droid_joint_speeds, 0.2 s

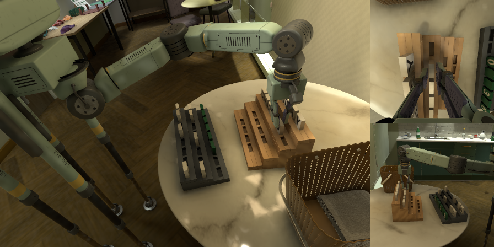R joints -26 101 90 71 79 94 48, 834 -114 893, 0 0 -100, -100 8 0, 17. Torso joints 618. Base. Camera 596 -577 1346, -9 75 -65, 98 -6 -19

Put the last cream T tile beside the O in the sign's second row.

[-0.47, 0.18, -0.20, 0.63, -0.18, 0.10, -0.29, 0.86, 0.000, 0.000, 0.000, 0.00]
